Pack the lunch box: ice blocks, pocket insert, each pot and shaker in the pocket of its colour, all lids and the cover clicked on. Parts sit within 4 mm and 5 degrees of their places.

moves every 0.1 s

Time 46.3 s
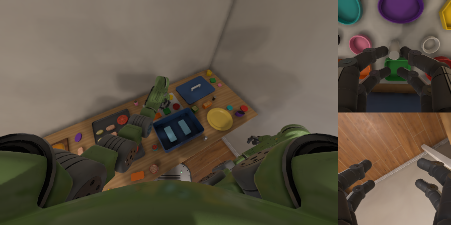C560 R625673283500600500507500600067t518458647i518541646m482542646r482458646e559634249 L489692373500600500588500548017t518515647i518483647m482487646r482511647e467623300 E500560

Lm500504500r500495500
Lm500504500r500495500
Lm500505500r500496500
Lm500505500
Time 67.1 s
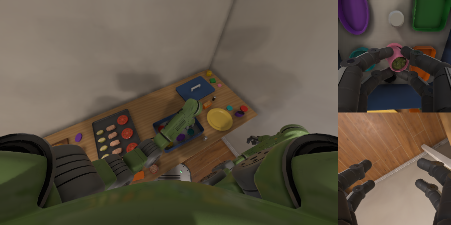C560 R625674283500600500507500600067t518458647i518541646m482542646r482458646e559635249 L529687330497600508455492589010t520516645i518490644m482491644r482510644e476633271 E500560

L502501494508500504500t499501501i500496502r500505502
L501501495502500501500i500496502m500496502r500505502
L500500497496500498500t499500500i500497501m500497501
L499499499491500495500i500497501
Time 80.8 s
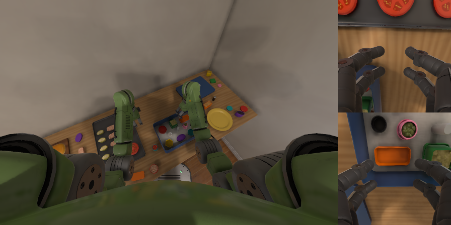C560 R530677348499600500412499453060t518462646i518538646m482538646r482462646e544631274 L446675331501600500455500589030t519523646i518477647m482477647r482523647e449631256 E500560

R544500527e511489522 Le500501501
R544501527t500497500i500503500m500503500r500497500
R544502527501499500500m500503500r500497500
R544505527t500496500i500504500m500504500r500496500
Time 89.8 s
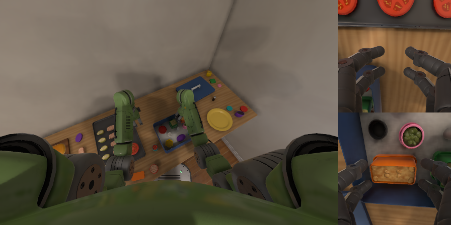C560 R529686345511599504411511455078t519453646i518547647m482547647r482453647e542636269 L446675331501600500455500589030t519523646i518477647m482477647r482523647e449632256 E500560

R519474497
R536478495500500501500t500501500i500499500r500501500 L502500498
R549485492t500505500i500493500m500494500r500507500 L510500498
R555494489499500501500t500501500i500498500m500499500r500502500 L521499498500502500500
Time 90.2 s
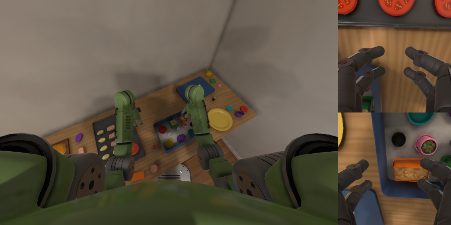C560 R541677343509599504411510455074t519455646i518545647m482545647r482455647e546634266 L447675331501600500455500589030t519523646i518477647m482477647r482523647e450632256 E500560

R556499485499500501500t500504500i500495500m500494500r500506500 L535499497500503500500
R555499483t500499500i500501500m500501500r500499500 L545500496500504500500
R554499479499500500500 L552501494500505500500
R553498477499500500500t500499500m500502500r500498500 L554500494500506500500
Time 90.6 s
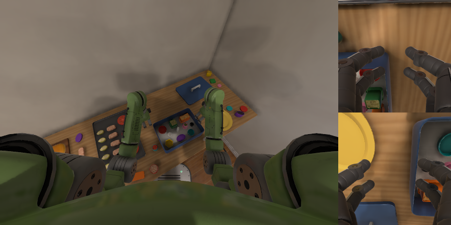C560 R563676336507600503411508455071t519456646i518543647m482543647r482457647e551634260 L464676330500600500460500592030t519523646i518477647m482477647r482523647e452633256 E500560

R552499474 L554499494500507499500
R551499472500500500500t500501500i500499500m500499500r500501500 L554500493500507499500
R549499470499500501500 L554500492500506499500
R548499468 L554500491500506499500
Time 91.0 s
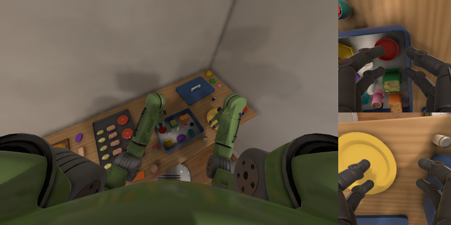C560 R584676325505600503411506455071t519456646i518543647m482543647r482457647e553634254 L486676327500600500469500595030t519523646i518477647m482477647r482523647e456633259 E500560

R546499466t500504500i500494500m500494500r500506500 L554500491500506499500
R545499464499500500500t500502500i500499500m500499500r500501500 L553500491500506499500
R543498462t500504500i500495500m500495500r500505500 L553500490500506499500
R542498460499500500500t500501500i500501500m500501500r500499500 L553500489500506499500
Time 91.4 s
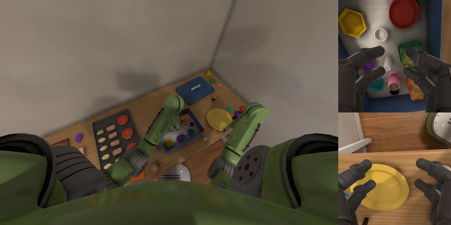C560 R603676311504600502411505455065t519459647i518540647m482540647r482460647e554633251 L508676323499600500477500597030t519523646i518477647m482477647r482523647e464633264 E500560

R539499458499500500500 L553499488500506499500
R537499456499501500500i500501500m500501500r500499500 L552499487500506499500
R534499454499501501500 L552500487500506499500
R532498452t500501500i500499500m500499500r500501500e504490496 L552500487500506499500e517498505
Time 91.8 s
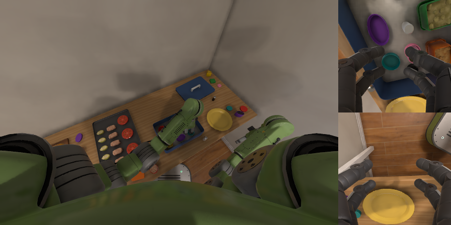C560 R618675293503600502410503456064t519460647i518540647m482540647r482460647e555631249 L530676318499600500485500599030t519523646i518477647m482477647r482523647e475631268 E500560

R528498450 L552499487501506499500
R525498448498500500500 L552499487500506499500
R522499447498500501500t500504499i500494499m500494499r500506499 L552499486500505499500
R519499446t500501500i500499500m500499500r500501500 L551501486500505499500
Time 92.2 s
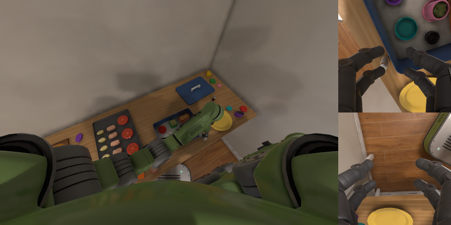C560 R629675272501600501410501455061t519462646i518538647m482539647r482462646e557628247 L552677313499600500493500600030t519523646i518477647m482477647r482523647e489627271 E500560

R516498447 L547505487500505499500
R513498451499500500500m500501500 L539509489500505498500
R509498463 L523512493
R505498476 L509513497
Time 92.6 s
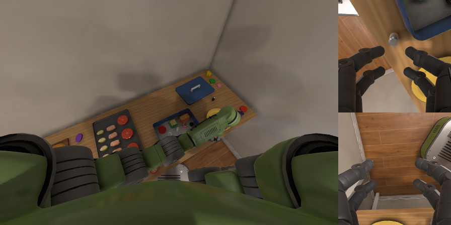C560 R634675253500600501410501455061t519462646i518538647m482538646r482462647e558627245 L568680308500600500500500600030t519523646i518477647m482477647r482523647e500621272 E500560

R501499488499500500500 L500509500
hold
hold
hold
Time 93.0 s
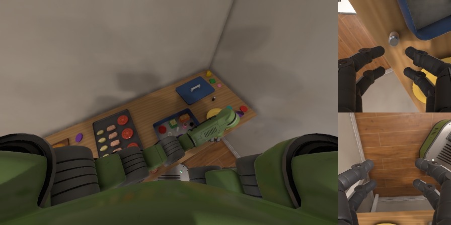C560 R635675250500600500411500455061t519462646i518538647m482538646r482462647e559627245 L569683308501600500500500600030t519523646i518477647m482477647r482523647e500622272 E500560

hold
hold
hold
R498499500 L498499500
hold
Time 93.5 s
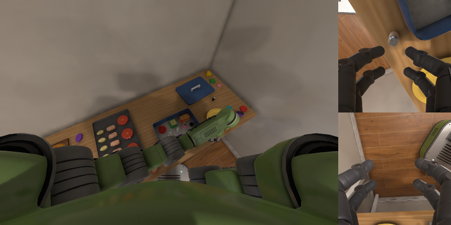C560 R635675250500600500410500455061t519462646i518538647m482538646r482462647e559627245 L568683308501600500499500600030t519523646i518477647m482477647r482523647e500622272 E500560

hold
L499499499
hold
L499503498501501500500
L498510498501501501500
L497517497
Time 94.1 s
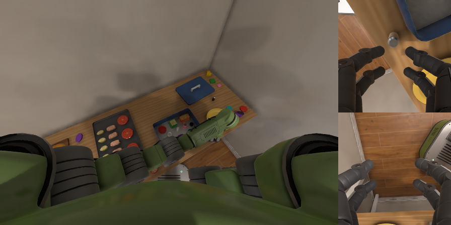C560 R635675250500600500410500455061t519462646i518538647m482538646r482462647e559627245 L568685308500600500500500600030t519523646i518477647m482477647r482523647e500622272 E500560

L497522497
L498521498t500495500i500506500m500506500r500495500
L498517499t500489500i500511500m500511500r500489500
L499510499t500497499i500504499m500504499r500496499
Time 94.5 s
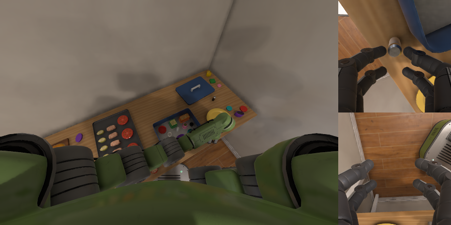C560 R635675250500600500410500455061t519462646i518538647m482538646r482462647e559627245 L568693307499600500500500600020t519518647i518482647m482482647r482519647e500623271 E500560

Lt500495498i500509497m500509497r500491497
Lt500492496i500513494m500511495r500489495
hold
Lt500491497i500512496
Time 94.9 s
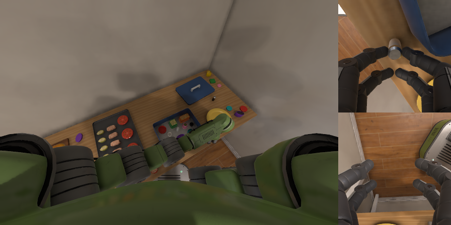C560 R635675250500600500410500455061t519462646i518538647m482538646r482462647e559627245 L568694307500600500500500600017t519517646i518484646m482493643r482508642e500623271 E500560

hold
hold
Lr500498500
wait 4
L499490499
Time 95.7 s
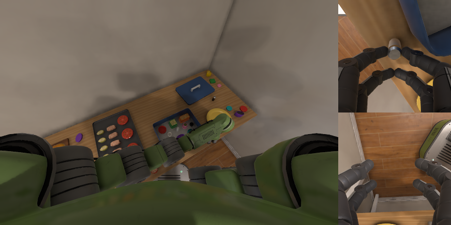C560 R635675250500600500410500455061t519462646i518538647m482538646r482462647e559627245 L568694307500600500500500600017t519516646i518484646m482493642r482507643e500624271 E500560

L499479499
L500463500
L497454499
L490450500
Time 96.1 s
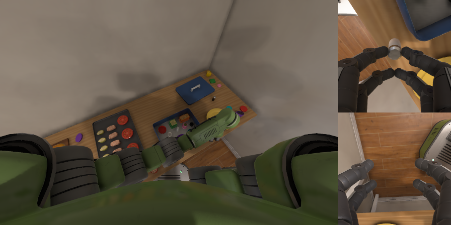C560 R635675250500600500410500455061t519462646i518538647m482538646r482462647e559627245 L567679307500600501500499600017t519516646i518483646m482493642r482507643e499622271 E500560

L479456501
L464471504500499501500
L452486505500498501500
L444496505
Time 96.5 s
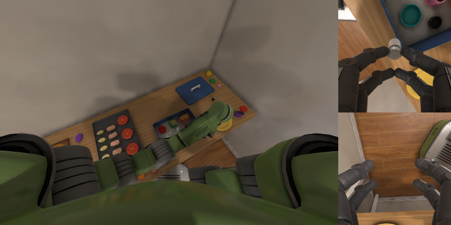C560 R635675250500600500410500455061t519462646i518538647m482538646r482462647e559627245 L552668309501600501499499600017t519516646i518483646m482493642r482507643e490625270 E500560

L443498506499498501500
L443500506
L444500506500498501500
L444500506500498501500
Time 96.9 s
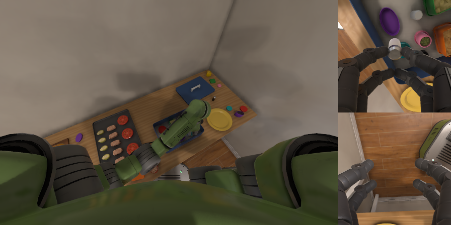C560 R635675250500600500410500455061t519462646i518538647m482538646r482462647e559627245 L530668312501600501496499600017t519516646i518483646m482493642r482507643e475629265 E500560

L444500506500498501500
L446500506500498501500
L452501505
L463501504500499502500
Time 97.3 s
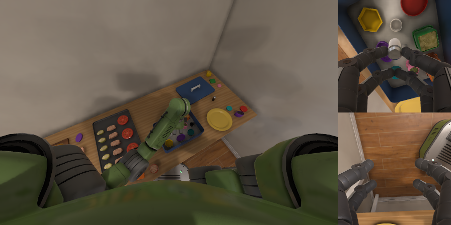C560 R635675250500600500410500455061t519462646i518538647m482538646r482462647e560627245 L510668315501600501494499600017t519516646i518484646m482493642r482507643e463630260 E500560

L476500502
L488500501500499501500
hold
hold
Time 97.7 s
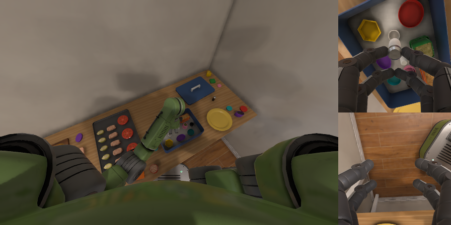C560 R635675250500600500410500455061t519462646i518538647m482538646r482462647e559627245 L505668316500600501493499600017t519516646i518484646m482493642r482507643e460630258 E500560

hold
L499509498
L498519497
L498528498
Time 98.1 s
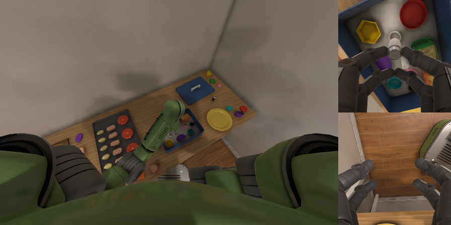C560 R635675250500600500410500455061t519462646i518538647m482538646r482462647e559627245 L505673315499600501493499600017t519516646i518484646m482493642r482507643e460632257 E500560

L499531499
L499528499
L499521499
L499515500
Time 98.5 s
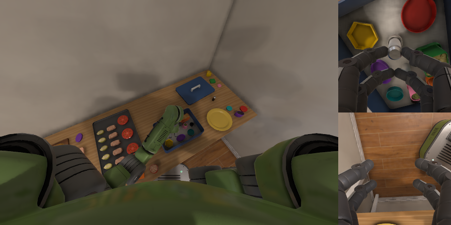C560 R635675250500600500410500455061t519462646i518538647m482538646r482462647e559627245 L505684315499600501493499600017t519516646i518484646m482493642r482507643e458637256 E500560

L499511500500500499500t500494498i500509497
L499506499t500498499i500503499m500501500r500499500
Lt500501500i500499500m500499500r500501500
Lt500501500i500499500
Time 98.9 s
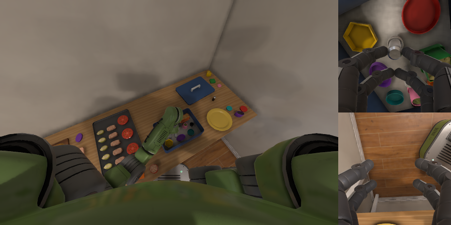C560 R635675250500600500410500455061t519462646i518538647m482538646r482462647e559627245 L505686315500600500493500600020t519518646i518482646m482493643r482508643e458638255 E500560

Lt500502500i500498500m500498500r500502500
Lt500502500i500498500m500497500r500503500
Lt500503500i500497500m500496500r500504500
Lt500502500i500498500m500492502r500508502
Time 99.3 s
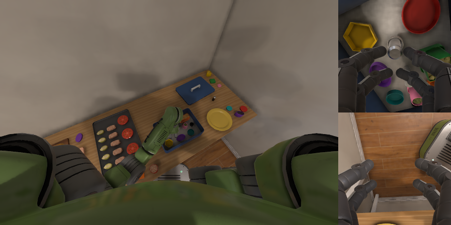C560 R635675250500600500410500455061t519462646i518538647m482538646r482462647e559627245 L505686315500600500493500600025t519521646i518480646m482489643r482511643e458638255 E500560

Lm500491503r500509503
Li500499500m500492503r500508503
Lm500494502r500506501
hold
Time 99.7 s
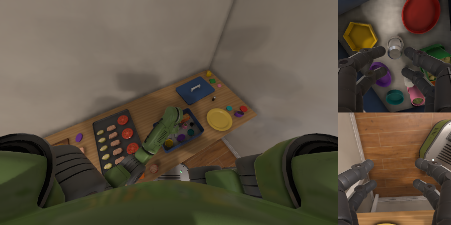C560 R635675250500600500410500455061t519462646i518538647m482538646r482462647e559627245 L505686315500600500493500600027t519521646i518478646m482480646r482520646e458638255 E500560

Lt500501500r500502500
hold
Lm500499500
R499499500 L499498500
R497499507 L498489500
R495499516 L495480502500499500500
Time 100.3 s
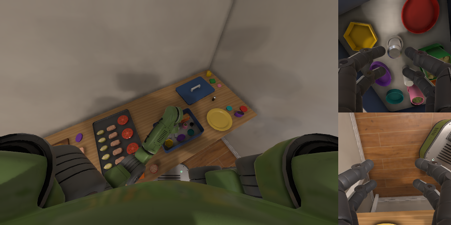C560 R635675251500600500410500455061t519462646i518538647m482538646r482462647e559627245 L505685315500600500493500600028t519522646i518478646m482478646r482521646e458638256 E500560

R491500528 L484477511500494500500
R488500538 L471481520500488500500
R485499545 L459488525500483500500
R484498547 L452495524500482501500
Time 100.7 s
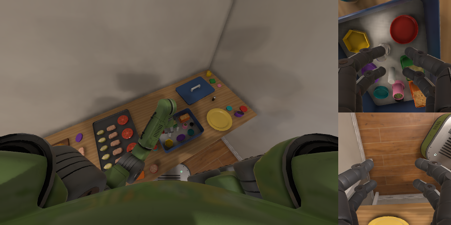C560 R631675266500600499410500455061t519462646i518538647m482538646r482462647e558628247 L495677322501600501478500598028t519522646i518478646m482478646r482521646e457635258 E500560

R482499547 L448499521500481501500
R481500545 L446499517500482500500
R481499541 L444499512500481500500
R482499535 L443499508500481501500
